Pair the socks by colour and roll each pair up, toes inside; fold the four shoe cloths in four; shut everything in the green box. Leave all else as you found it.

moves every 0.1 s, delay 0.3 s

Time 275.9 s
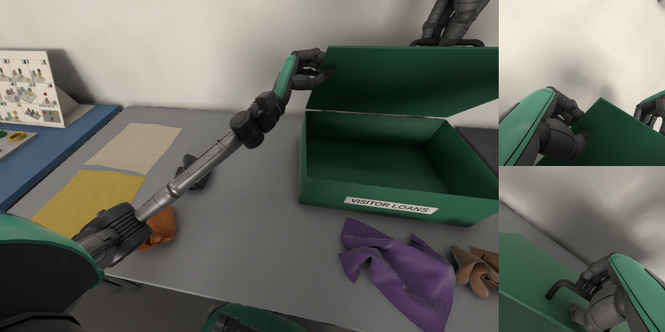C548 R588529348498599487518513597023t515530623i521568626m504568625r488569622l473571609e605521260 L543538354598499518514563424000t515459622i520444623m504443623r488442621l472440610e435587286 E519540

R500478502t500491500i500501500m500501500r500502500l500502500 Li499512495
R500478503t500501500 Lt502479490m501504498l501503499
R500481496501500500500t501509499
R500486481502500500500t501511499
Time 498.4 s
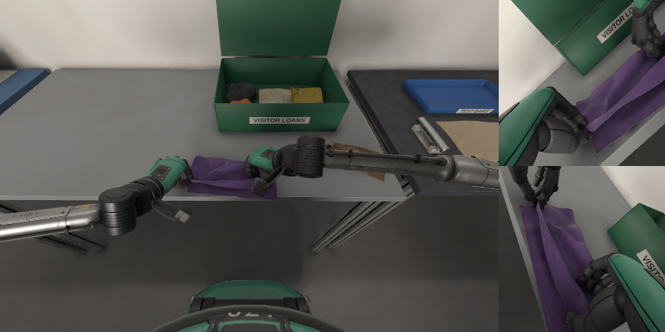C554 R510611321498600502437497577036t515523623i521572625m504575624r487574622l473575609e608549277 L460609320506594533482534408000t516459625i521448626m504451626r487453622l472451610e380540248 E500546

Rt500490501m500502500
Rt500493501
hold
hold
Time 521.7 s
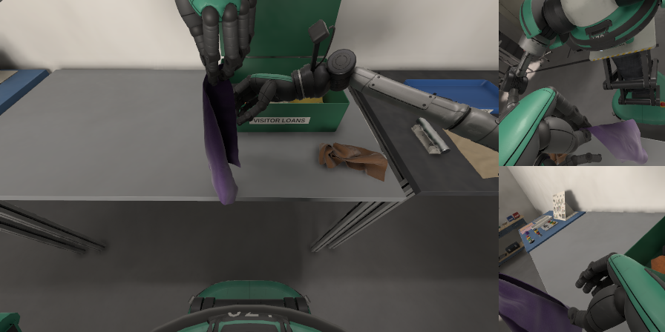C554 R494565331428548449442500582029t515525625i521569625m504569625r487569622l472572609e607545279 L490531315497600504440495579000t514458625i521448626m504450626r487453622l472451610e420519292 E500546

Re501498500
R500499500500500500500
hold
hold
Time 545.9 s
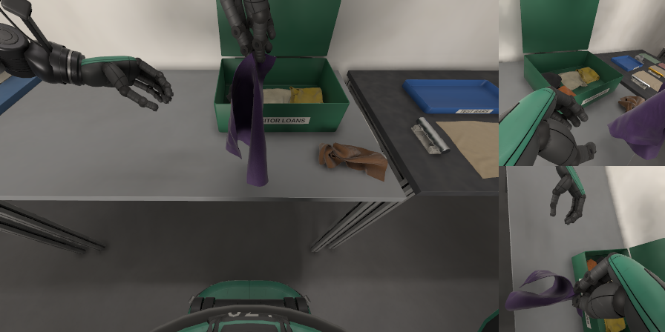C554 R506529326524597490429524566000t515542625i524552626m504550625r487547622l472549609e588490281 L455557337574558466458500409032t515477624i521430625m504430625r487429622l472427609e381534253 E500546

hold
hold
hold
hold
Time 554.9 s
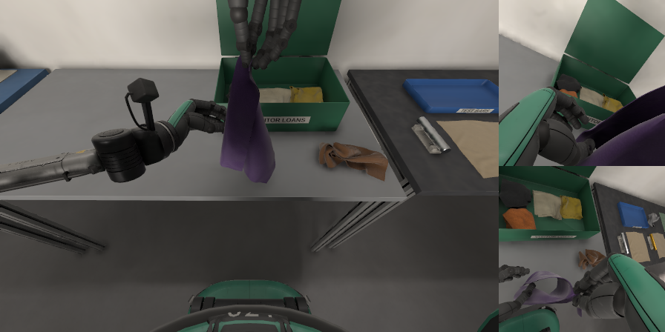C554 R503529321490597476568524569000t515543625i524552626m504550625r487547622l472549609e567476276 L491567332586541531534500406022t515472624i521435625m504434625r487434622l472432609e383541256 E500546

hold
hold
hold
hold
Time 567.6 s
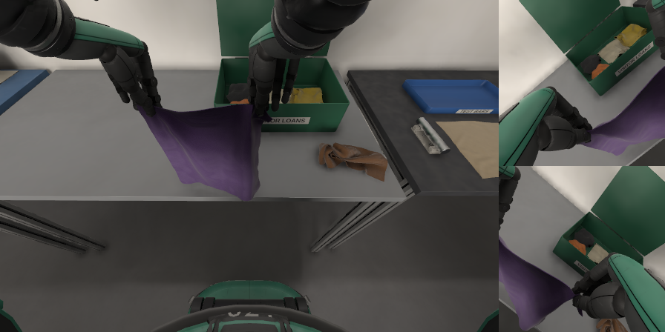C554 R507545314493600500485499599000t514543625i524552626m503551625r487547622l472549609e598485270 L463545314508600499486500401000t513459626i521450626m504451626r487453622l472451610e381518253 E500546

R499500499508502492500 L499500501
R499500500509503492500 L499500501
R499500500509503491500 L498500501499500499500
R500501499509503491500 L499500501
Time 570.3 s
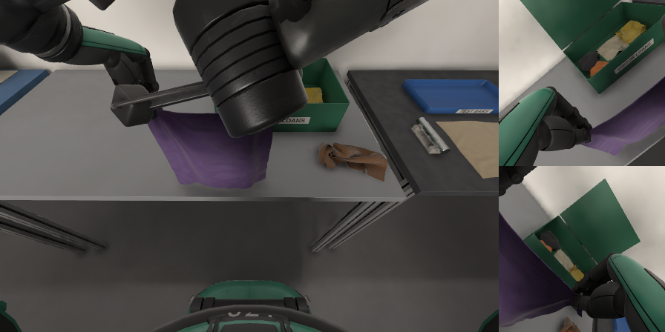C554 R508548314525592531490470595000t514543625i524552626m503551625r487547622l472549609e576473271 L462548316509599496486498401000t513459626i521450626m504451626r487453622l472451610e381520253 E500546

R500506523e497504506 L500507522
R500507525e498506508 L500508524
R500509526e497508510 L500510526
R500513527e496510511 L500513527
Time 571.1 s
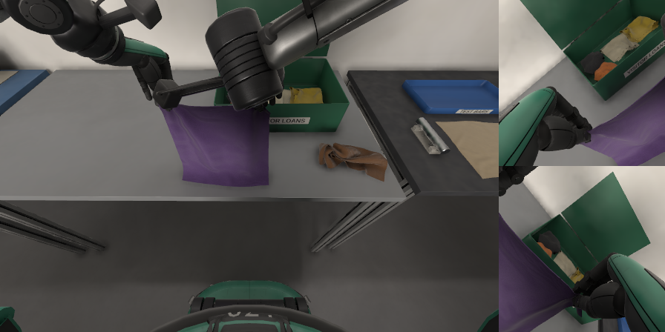C554 R508557333525592531490471595000t514543625i524552626m503551625r487547622l472549609e573478278 L462557334510599496486497401000t513459626i521450626m504451626r487453622l472451610e385521261 E500546

R500524526 L500524527
R500525526e498526518 L500526526
R500526525e500529518 L500526525
R501526524e499529516 L500526523501500501500
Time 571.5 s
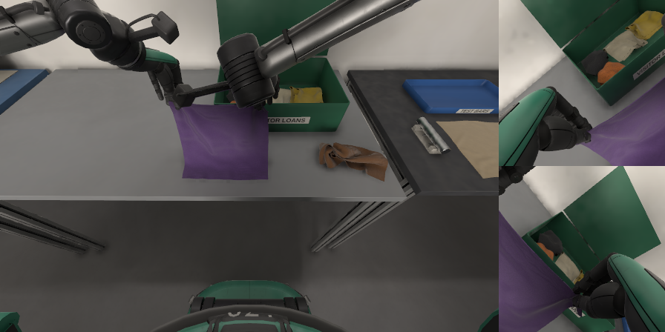C554 R508566345525592531490471595000t514543625i524552626m503551625r487547622l472549609e571484284 L462566346510599496486497401000t513459626i521450626m504451626r487453622l472451610e388524267 E500546

R501525521e500529514 L499525521
R500522517e500525511 L499522517
R500513510e498514506 L500512510
L500504503
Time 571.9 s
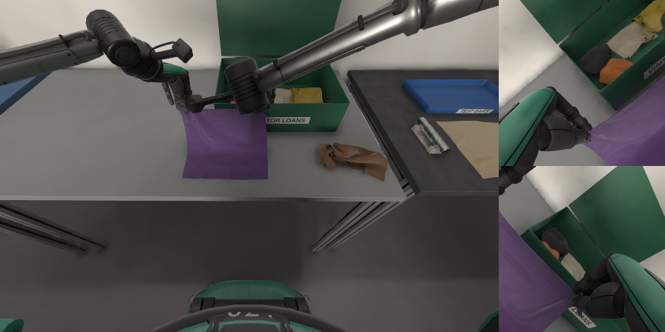C554 R508577356525592531490471595000t514543625i524552626m503551625r487547622l472549609e569496291 L462577357509599496486497401000t513459626i521450626m504451626r487453622l472451610e393527273 E500546

R500499499
hold
hold
hold
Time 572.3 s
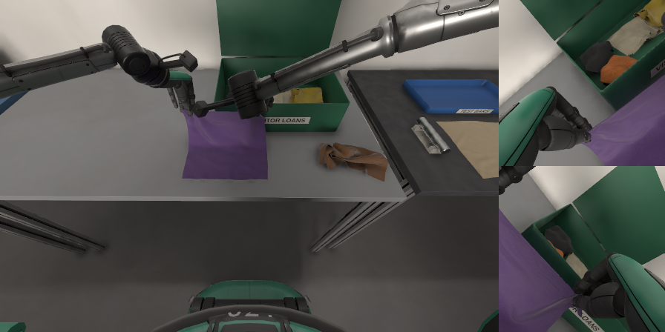C554 R508582359525592531490471595000t514543625i524552626m503551625r487547622l472549609e569503294 L462582361509600496486498401000t513459626i521450626m504451626r487453622l472451610e395530276 E500546

R500500497 L500499497
R499500493501500501500 L499499492501500499500
R499501487502499502500 L499501486503500499500
R500504483502499502500 L499505482504500500500
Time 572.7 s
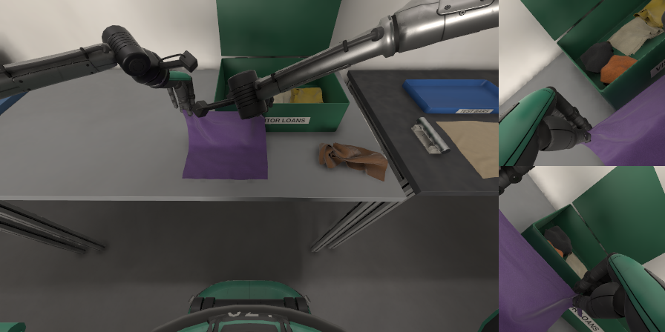C554 R508582359524592531490470595000t514543625i524552626m503551625r487547622l472549609e569503294 L461582360509600497486498401000t513459626i521450626m504451626r487453622l472451610e395530275 E500546

R500509478502499502500 L500510477504501499500e487501484
R500514475503498503500 L500514474505501499500
R500518474504498503500e503506502 L499517473506500499500
R500520473504498504500e499508503 L500520473506500499500
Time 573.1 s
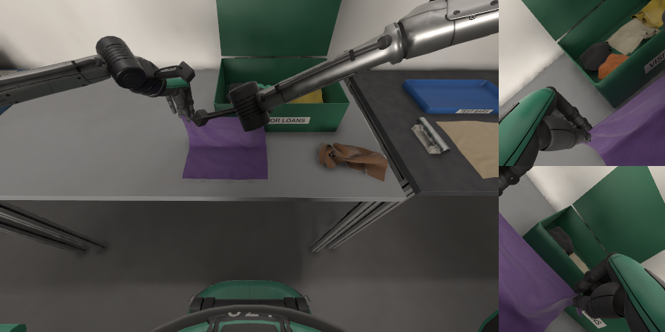C554 R508583354522592534490468594000t514543625i524552626m503551625r487547622l472549609e571503294 L461583355510600501486503401000t513459626i521450626m504451626r487453622l472451610e392530272 E500546

R500523474504497504500e497511505 L500523473507500499500
R500525475504497504500e503522506 L500524474507500499500
R500525476503498503500e506531507 L500525475507501498500
R501524477503498503500e508533505 L500525476506501499500
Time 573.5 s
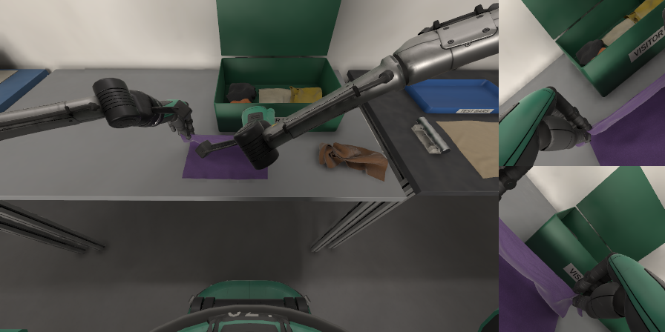C554 R507592341515590541488461591000t514543625i523552626m503551625r487547622l472549609e571506295 L461592343511599512486513402000t513459626i521450626m504451626r487453622l472451610e385534261 E500546

R501521480504498504500e508532503 L500521479506500499500
R500520481504498504500e508532502 L500520481506500499500
R500517485503498502500e508528501 L500517484504500499500
R500512490502498502500e505520499 L500511488503500499500
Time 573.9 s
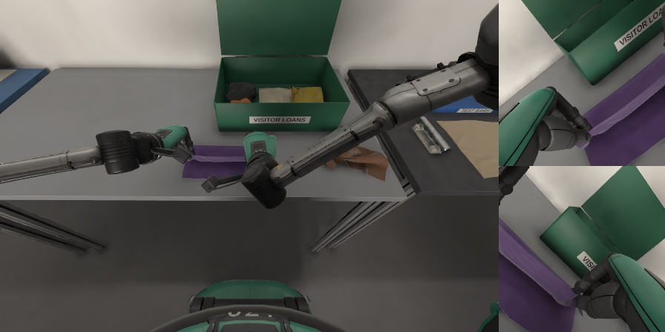C554 R507601333509589545487456589000t514543625i523552626m503551625r487547622l472549609e574516296 L461602334513597521486522404000t513459626i521450625m504451626r487453622l472451610e382537255 E500546

R500509492e504514499 L500509492502500500500
R500506494e504511499 L500505494502500500500
L500503497
hold
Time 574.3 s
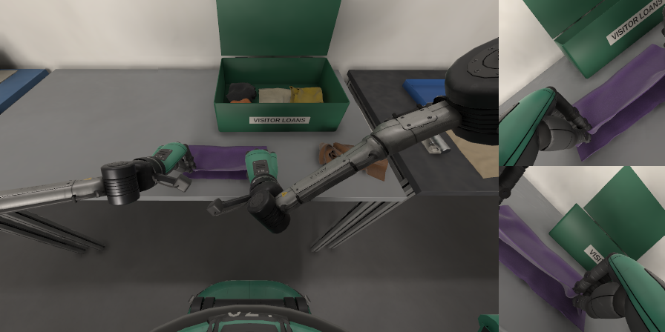C554 R507608327505587549486452587000t514543625i523552626m503551625r487547622l472549609e576528297 L461608328514595527487528405000t513459626i521450625m504451626r487453622l472451610e381540251 E500546

L500500500
hold
Ri497489496 Li499511496
R500498498t502511496i497493497m501498499r500503500l500503500 L500498499t503485495i500507497m500502498r500497500l500497500
R500497498t501504498i498497498m501500499r500504500l499504500 L500497498t503491497i500504499m500501499
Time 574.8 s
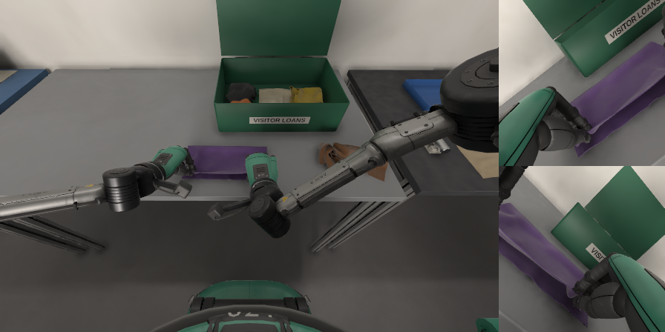C554 R507609326504587549486452587000t514543625i523552626m503551625r487547622l472549609e577531297 L461609327514595528487530405000t513459626i521450625m504451626r487453622l472451610e381541251 E500546

R500496498t501494499i499506499m500507500r500511500l499510500 L500497498t502502498i500493501m500494499r500493499l500492500
R500495498499500501500t501500499i499504500m500501500r500504500l500504500 L499497498499500500500t502498499i499500500m500500499r500498500l500497500
R500494498497499501500t502495499i499508498m500506500r500507500l501506500 L499496498498500500500t502503499i499493500m500495500r500494500l499494500
R501494498t501497500i500504499m500502500r500502500 L500494498t502502499i499498498m500498500r500497500l500497500
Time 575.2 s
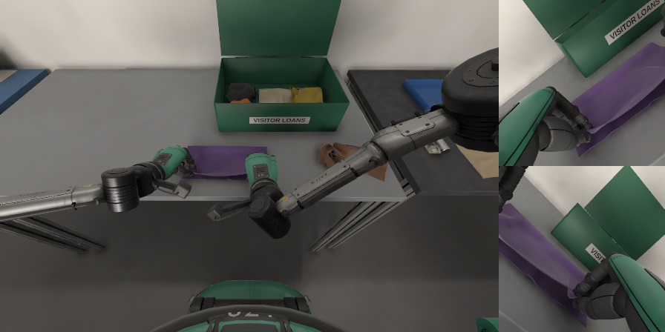C554 R507608326504587549486452587000t514541625i522551626m504552625r487550622l472552609e577531297 L461608327514595528487530405000t513459626i522449626m504449626r487451622l472449609e381541250 E500546

R501493498497499501500t500492500i500507500m500508500r500508500l501507500 L501493498498500501500t502508498i499492497m500492500r500492500l499492500
R501491498495499501500t500496500i500503501m500503500r500504500l500504500 L500492498497500501500t500502500i500499500m500498500r500498500l501498500
R503486499493499501500t500492500i500507501m500508500r500508500l500507500 L497487499496500501500t499506501i500495501m500494500r500494500l501494500
R507481500491499502500t500497500i500502500m500503500r500503500l499504500 L493481500496500501500t499505501i500496501m500495500r500494500l501495500
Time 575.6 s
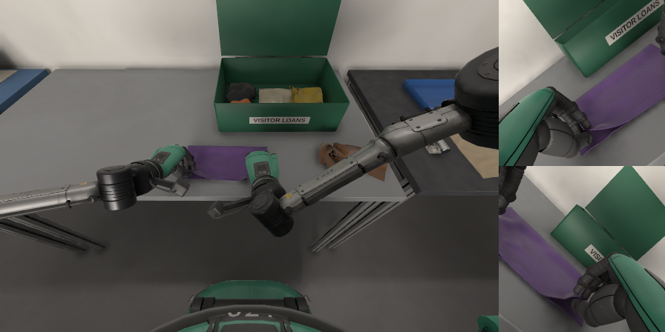C554 R507606325503589546486455588006t515537624i521558624m504557625r487557622l473559609e579529296 L461606326514596526487528405002t516461624i521444625m504445625r487445621l472443609e380540249 E500546

R510473501489499503500t500493500i500507500m500508500r500507500l500508500e528474486 L490474501495500501500t500510500i500490500m500490500r500491500l500489500
R513467501488499503500t500498500i500502500m500502500r500502500l500503500e532471481 L488468501494500501500t500502500i500498500m500499500r500498500l500499500
R515463502488498503500t500493500i500507500m500507500r500507500l500507500e532471477 L486463502493500501500t500505500i500496500m500496500r500495500l500496500
R514465501488498503500t500490500i500510500m500509500r500510500l500509500e530475476 L486464501493500501500t500508500i500492500m500492500r500491500l500492500e496489489
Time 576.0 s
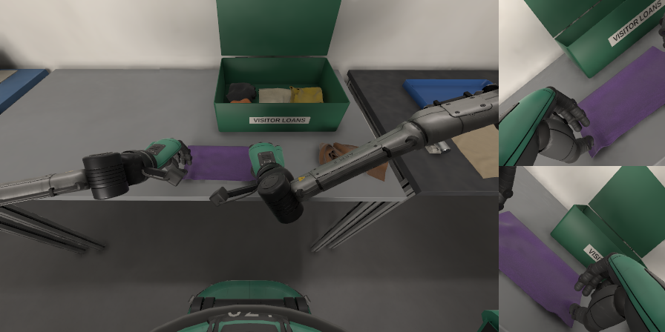C554 R510598324500594533486467593020t515529624i521564625m504565625r487565622l473567609e589521292 L458599325512597519486520403018t515470624i521437625m504436625r487436621l473434610e379536247 E500546

R509478500492499502500 L491478500t500511500i500489500m500488500r500489500l500489500
R503489501 L497490501r500492500l500491499
hold
Lt500502500
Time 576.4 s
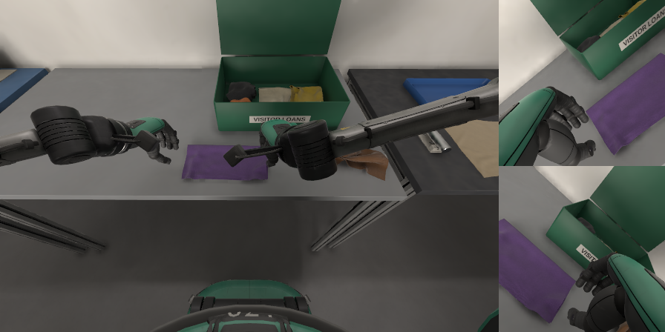C554 R515585324495598518485481597040t515520624i521575625m504575625r487576622l473577610e601511283 L453585325511599511485512402035t515478624i521428625m504428625r487427622l472425610e377531242 E500546

hold
hold
R500499500 B500497500
B500489500
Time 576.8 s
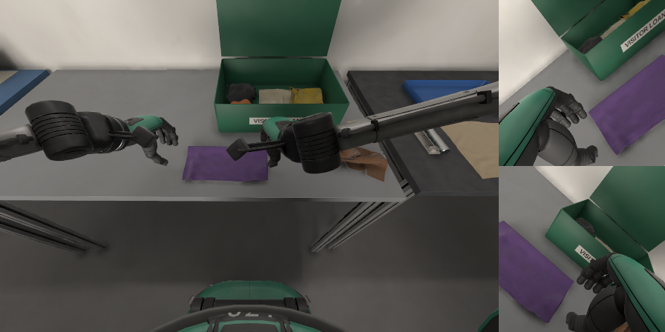C554 R515585324496598518485482597044t515517624i521576625m504576625r487577622l473578609e601511283 L453586325511599510486512402043t515482624i521424625m504424625r487423622l472421609e377531243 E500546

L501499500 B500477500
B500465500
B500455500
B500447500
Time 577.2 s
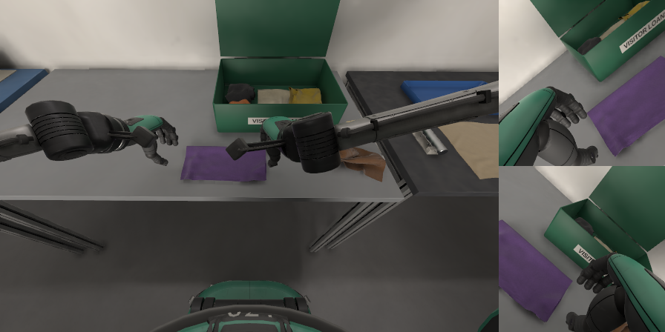C554 R515585324496598518484482597044t515517624i521576625m504576625r487577622l473578609e601511283 L453586325512599510486512402044t515482624i521424625m504424625r487423622l472421609e378531243 E500546

B500443500
B500442500
B500444500
B500448500
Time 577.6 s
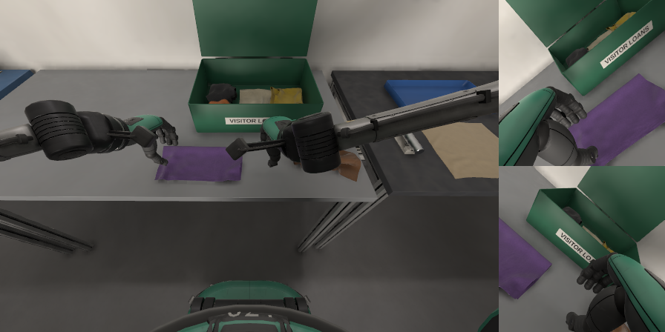C554 R515585324496598518485482597044t515517624i521576625m504576625r487577622l473578609e601511283 L453586325511599510486512402044t515482624i521424625m504424625r487423622l472421609e377531243 E500546

B500455500
B500464500
B500475500
B500487500
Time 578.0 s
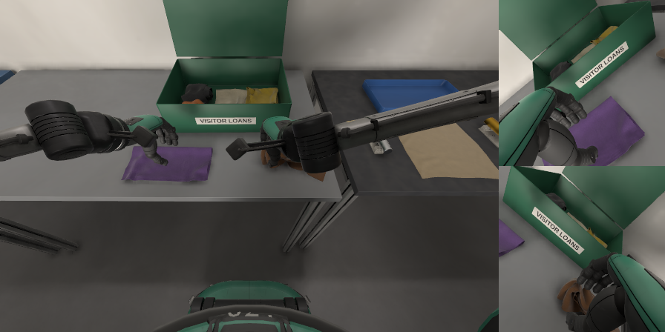C554 R515585324495598518485482597044t515517624i521576625m504576625r487577622l473578609e600511283 L452585325511599510486512402044t515482624i521424625m504424625r487423622l472421609e376531243 E500546

hold
hold
hold
hold
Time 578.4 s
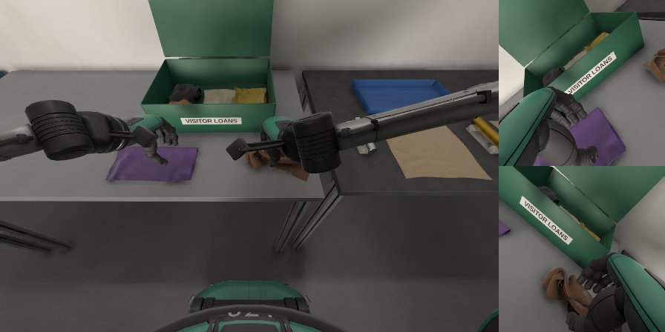C554 R515585324495598518485482597044t515517624i521576625m504576625r487577622l473578609e600511283 L452585325511599510486512402044t515482624i521424625m504424625r487423622l472421609e376531243 E500546

hold
R506500500499500500500 L504497501499501497500m500501500l500501500
R510499500498501500500 L506494502497502494500t500499500m501500500r500501500l500502500
R514499500498501500500 L507492503496503492500i500501500m500501500
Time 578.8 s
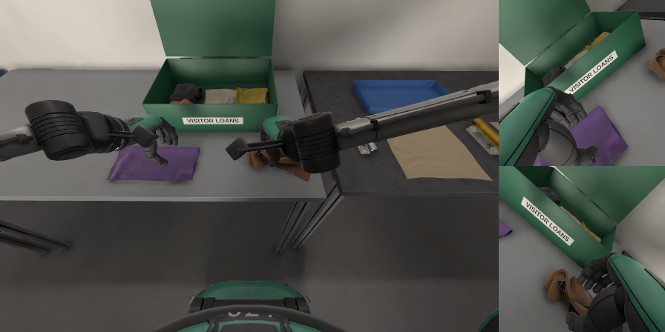C554 R515585324496598518485482597044t515517624i521576625m504576625r487577622l473578609e601511283 L453586325511599510486512402044t515482624i521424625m504424625r487423622l472421609e377531243 E500546

R517500501498501499500m500501500l500501500 L510491503495504490500t500498500i500502500m500502500r500502500l500502500
R519501501497501499500 L511490503495505489500t500496500m500501500
R521502502497502499500 L512489503495505488500t500498500i500502500m500502500r500502500l500502500
R522503502497502500500e514500486 L513489504494505487500t500497500i500502500m500501500e499500502
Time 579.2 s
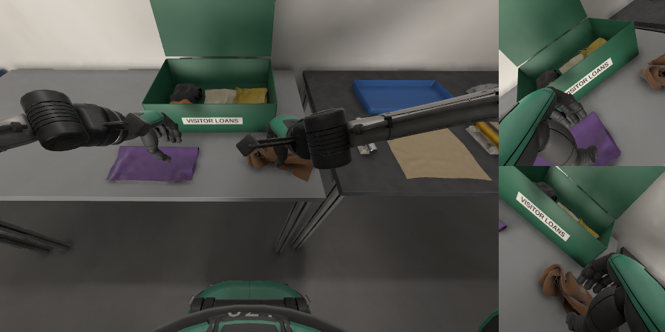C554 R521585324496599515486484598044t515517624i521576625m504576625r487577622l473578609e606511279 L456583326523597504482508402042t515482624i521425625m504425625r487424622l472423609e377531243 E500546

R522504503497502500500t500499500 L513489504494505487500t500493499i500505500m500503500r500502500l500502500e502499507
R522505504497502499500 L513489504494505486500t500499500i500501500m500501500
R521508504496502499500 L513489505494505486500t500495499i500503499m500502499r500502500l500502500
R520508505496502499500 L513489505494505487500t500502500i501500500m500502500
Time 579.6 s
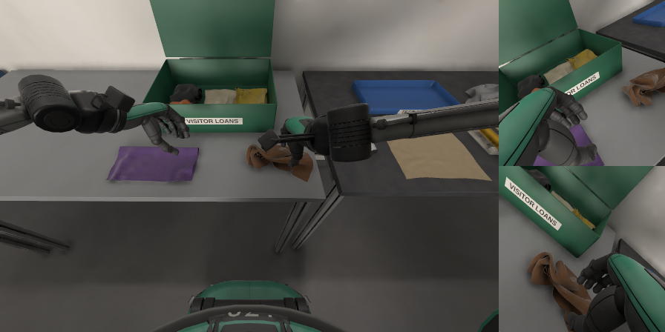C554 R530586326497599511489489599045t515517624i521576625m504577625r487577622l473579609e613512273 L463578327540591494476504403035t515477624i521428625m504427625r487427622l472425609e378531246 E500546

R518509505497501499500i500501500r500501500e511513490 L513490504494504488500t500501500i500501500r500502500l500502500e501501506
R517509505497501499500 L512490503495504488500t500499500m500500501e504503510
R515509505 L511492503495504489500t500500501i500501500m500501500
R512509505498502500500 L509494503496504491500t500498500i500501500r500501500
